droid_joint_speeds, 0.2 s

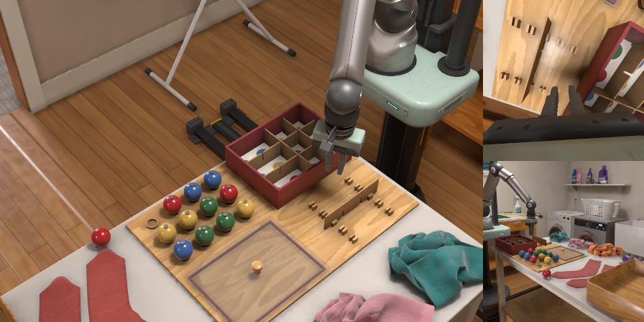R joints -12 29 17 111 -12 42 8, 467 206 100, 0 0 -100, 47 -88 0, 18. Torso joints 503. Base. Camera 1362 921 1275, -45 -53 -72, -76 65 -1

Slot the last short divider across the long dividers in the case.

[-0.24, 0.09, -0.02, -0.15, 0.00, 0.07, 0.95, 0.84, -0.003, 0.000, 0.000, 0.00]
